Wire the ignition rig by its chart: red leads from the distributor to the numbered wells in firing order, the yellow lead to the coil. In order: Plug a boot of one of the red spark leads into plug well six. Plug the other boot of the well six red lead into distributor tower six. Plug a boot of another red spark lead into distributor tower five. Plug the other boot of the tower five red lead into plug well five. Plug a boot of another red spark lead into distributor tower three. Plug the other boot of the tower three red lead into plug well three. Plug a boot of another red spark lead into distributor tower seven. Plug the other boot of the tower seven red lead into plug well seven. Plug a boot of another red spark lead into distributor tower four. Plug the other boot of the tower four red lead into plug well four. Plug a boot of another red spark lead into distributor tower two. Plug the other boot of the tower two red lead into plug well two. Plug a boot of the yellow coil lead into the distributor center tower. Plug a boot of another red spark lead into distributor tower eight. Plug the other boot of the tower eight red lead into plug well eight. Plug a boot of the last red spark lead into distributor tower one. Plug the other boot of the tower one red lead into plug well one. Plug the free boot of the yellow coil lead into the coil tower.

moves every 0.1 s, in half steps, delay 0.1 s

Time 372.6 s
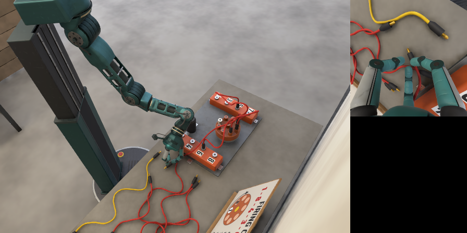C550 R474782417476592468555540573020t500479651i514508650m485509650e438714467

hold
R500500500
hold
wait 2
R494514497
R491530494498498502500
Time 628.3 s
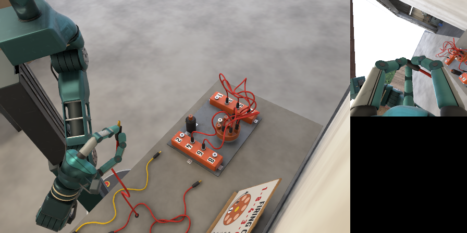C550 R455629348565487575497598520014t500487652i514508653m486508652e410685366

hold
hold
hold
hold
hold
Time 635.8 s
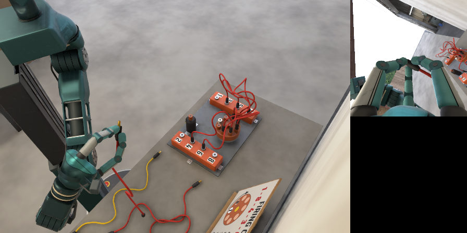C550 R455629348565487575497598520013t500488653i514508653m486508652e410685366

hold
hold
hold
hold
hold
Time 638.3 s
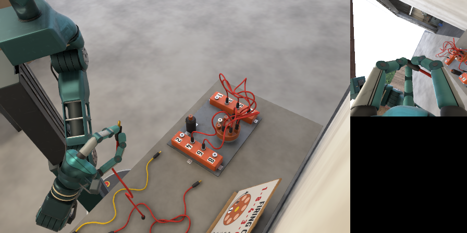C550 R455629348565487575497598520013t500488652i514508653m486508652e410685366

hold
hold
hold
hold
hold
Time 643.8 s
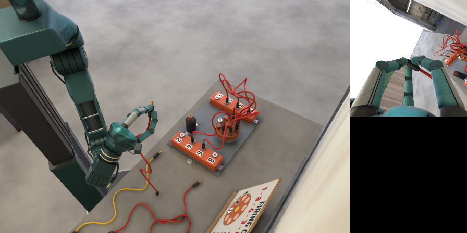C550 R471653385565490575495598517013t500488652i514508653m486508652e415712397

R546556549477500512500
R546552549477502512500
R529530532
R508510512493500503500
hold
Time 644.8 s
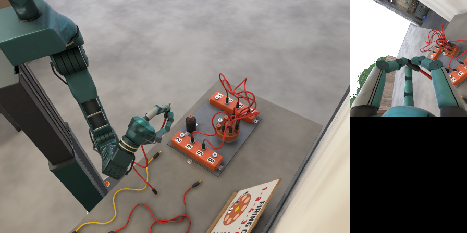C550 R482667396565510575486599498013t500488652i514508652m486508652e417714403

R500502502494498501500
R501504504486496501500
R503508507475494501500
R502512509469494500500
R502516511463492501500
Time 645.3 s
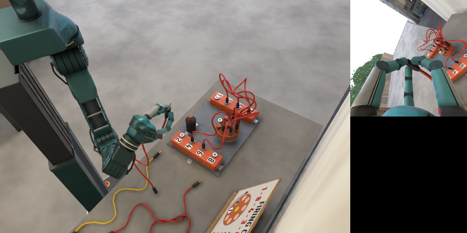C550 R482668397563518576486598488013t500488652i514508652m486508652e419713400

R504520513457490502500
R505524515451488503500
R507526516449488503500
R509530518447488500500
R510536522447490500500
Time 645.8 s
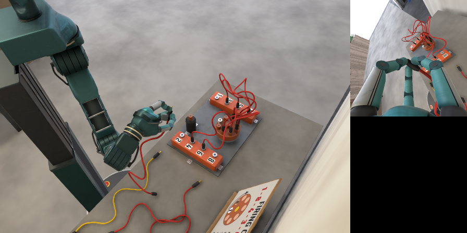C550 R483675401556548568487586450013t500488652i514508652m486508652e425708394

R511542529447494498500
R514548533450500497500
R516560544456508494500
R519570550461514493500
R522574557463514493500
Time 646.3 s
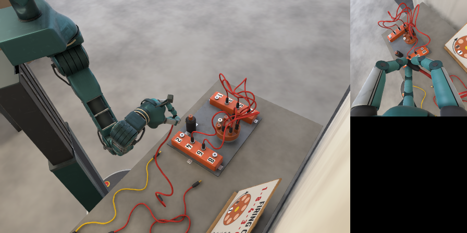C550 R487688408556572541490555417013t500488652i514508652m486508652e429709400

R523572559464510495500
R525568562462504497500
R527564562458498496500
R529560560456492498500
R529556560455488500500
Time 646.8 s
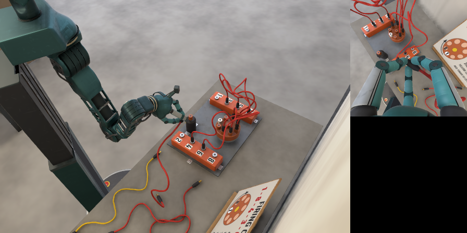C550 R493707422562578510486523404013t500488652i514508652m486508652e422719422

R528550558455484502500
R528550556455480502500
R532550555457478502500
R533550553457478504500
R536546549457478504500
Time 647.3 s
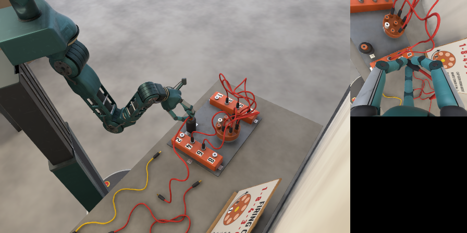C550 R501721437561578487502482402013t500488652i514508652m486508652e421720434

R538544548455478502500
R540544546455478500500
R541544544455478500500
R545548541457480502500
R554554539459482502500
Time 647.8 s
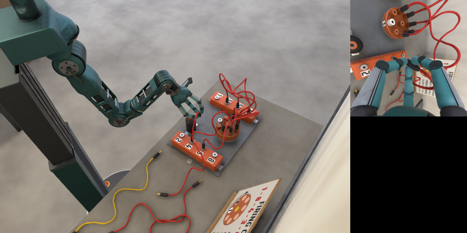C550 R511733449564570469520445419013t500488652i514508652m486508652e424719441

R560556529467486502500
R561554520475490501500
R557548511484494501500
R550540505489496502500
R540532501494498501500
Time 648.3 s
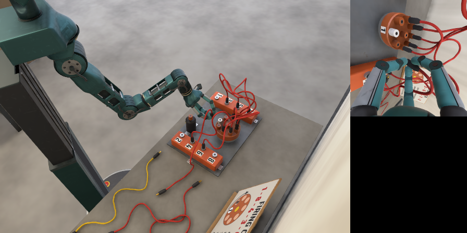C550 R526746456568560457530425441013t500488652i514508652m486508652e433716448

R533524498
R521516498500500500500
R512508500
hold
hold
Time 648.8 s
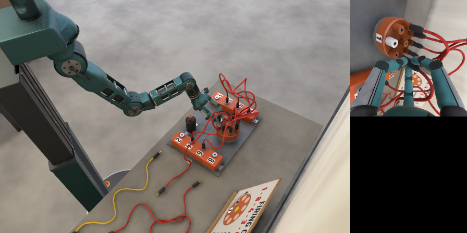C550 R534752456568559456530423444013t500488652i514508652m486508652e438713450

Rt500499500
hold
hold
hold
hold
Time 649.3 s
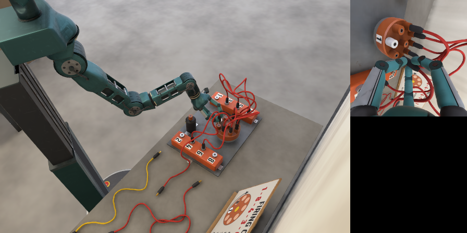C550 R534752456568559456530423444013t500487652i514508652m486508652e439713450

hold
hold
hold
hold
hold
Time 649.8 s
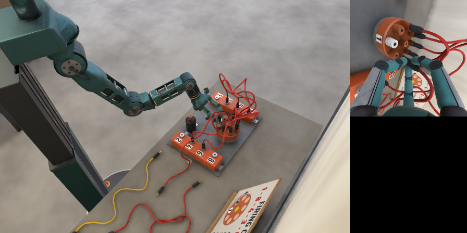C550 R534752456568559456530423443013t500487652i514508652m486508652e438713450

hold
hold
hold
hold
hold
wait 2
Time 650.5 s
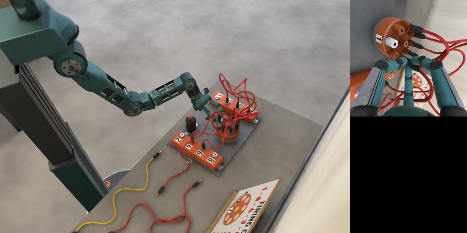C550 R534752456568559456530423443013t500487652i514508652m486508652e438713450

hold
hold
Rt500496500
Rt500484500
hold
hold
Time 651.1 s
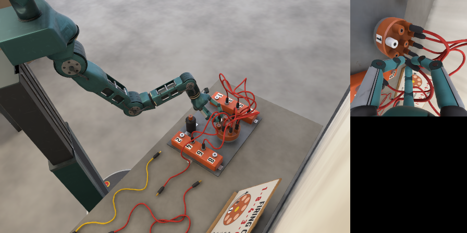C550 R534752456568559456530423443020t500478653i514508652m486508652e438713450

hold
hold
hold
hold
hold
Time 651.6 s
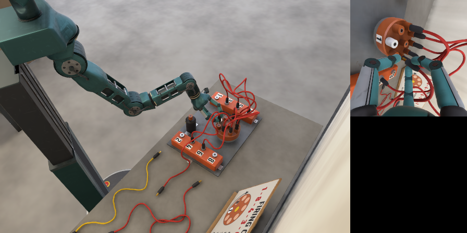C550 R534752456568559456530423443024t500471652i514508652m486508652e438713450

hold
hold
hold
hold
hold
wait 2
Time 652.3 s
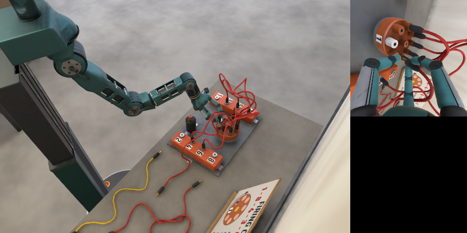C550 R534752456568559456530423443024t500471652i514508652m486508652e438713450

hold
hold
hold
hold
Rt500505500
Rt500516500
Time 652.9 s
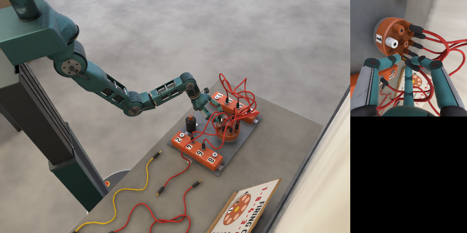C550 R534752456568559456530423443024t500471652i514508652m486508652e438713450

Rt500516500
hold
hold
hold
hold
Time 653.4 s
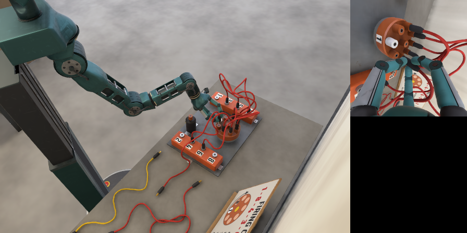C550 R534752456568559456530423443013t500487653i514508652m486508652e438713450

hold
hold
hold
hold
hold
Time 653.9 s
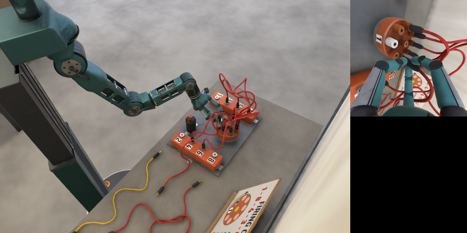C550 R534752456568559456530423443013t500487653i514508652m486508652e438713450

hold
hold
hold
hold
hold
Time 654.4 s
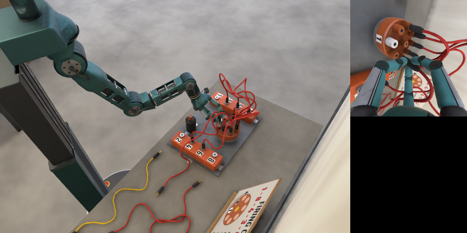C550 R534752456568559456530423443013t500487653i514508652m486508652e438713450

hold
hold
hold
hold
hold
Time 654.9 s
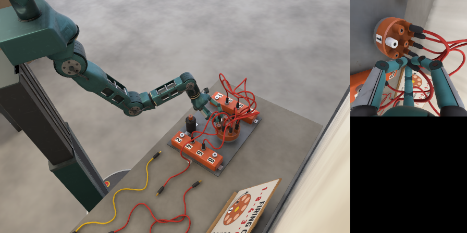C550 R534752456568559456530423443013t500487653i514508652m486508652e438713450

hold
hold
hold
hold
hold
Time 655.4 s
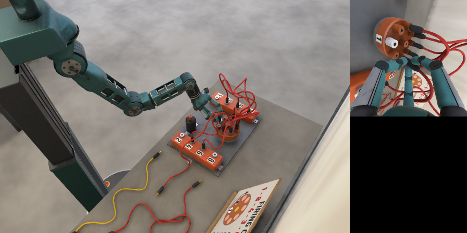C550 R534752456568559456530423443013t500487653i514508652m486508652e438713450

hold
hold
hold
hold
hold
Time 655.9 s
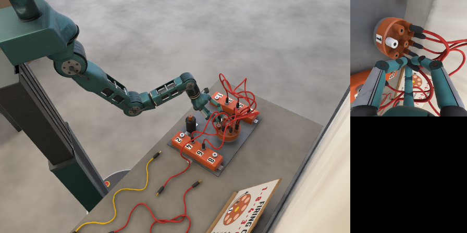C550 R534752456568559456530423443013t500487653i514508652m486508652e438713450

hold
hold
hold
hold
hold
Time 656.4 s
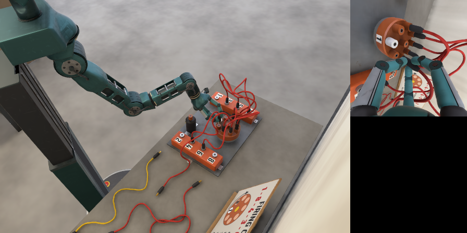C550 R534752456568559456530423443013t500487653i514508652m486508652e438713450

hold
hold
hold
hold
hold
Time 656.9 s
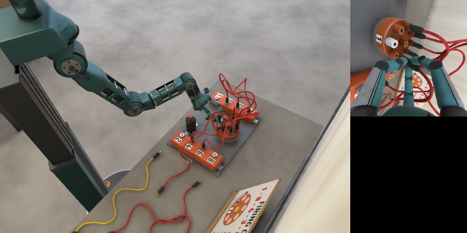C550 R534752456568559456530423443013t500487653i514508652m486508652e438713450

hold
hold
hold
hold
hold
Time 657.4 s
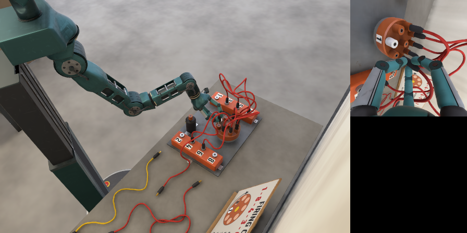C550 R534752456568559456530423443013t500487653i514508652m486508652e438713450

hold
hold
hold
hold
hold
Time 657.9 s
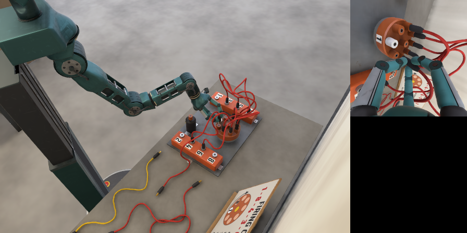C550 R534752456568559456530423443013t500487653i514508652m486508652e438713450

hold
hold
hold
hold
hold
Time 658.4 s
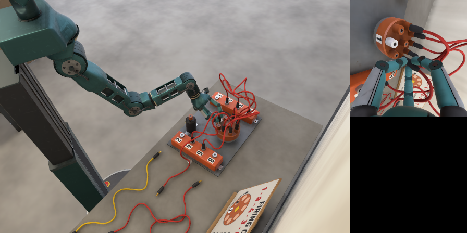C550 R534752456568559456530423443013t500487653i514508652m486508652e438713450

hold
hold
hold
hold
hold
